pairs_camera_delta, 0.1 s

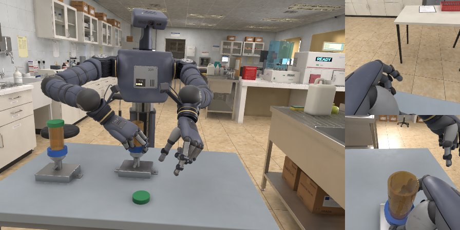R -126 107 823, 20 75 63, 86 17 -47, 56, tips 15 11 124, 24 81 125, 5 82 125, -10 43 56, -22 41 51. L -7 128 628, -51 86 -5, -47 -23 85, 47, tips 15 -4 124, 15 -89 125, 6 -43 74, -10 -40 66, -21 -39 60. Base. Camera 408, 5 -97 -24

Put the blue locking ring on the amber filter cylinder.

R: position x=-1 y=-1 z=+1 rotation rx=-0.7 ry=+17.8 rz=+3.9 grip=-19 thumb thumb_x=+2 thumb_y=+31 thumb_z=-6 index index_x=-2 index_y=-15 index_z=-2 middle middle_x=+1 middle_y=-15 middle_z=-4 ring ring_x=+0 ring_y=-2 ring_z=+6 little little_x=+1 little_y=-2 little_z=+5 | L: position x=+0 y=-1 z=+0 rotation rx=-0.1 ry=+0.0 rz=+0.0 grip=-1 thumb thumb_x=+0 thumb_y=+0 thumb_z=+0 index index_x=+0 index_y=+0 index_z=+0 middle middle_x=+0 middle_y=+0 middle_z=+0 ring ring_x=+0 ring_y=+0 ring_z=+0 little little_x=+0 little_y=+0 little_z=+0 | base forward=+0 left=+0 turn_left=+0.0
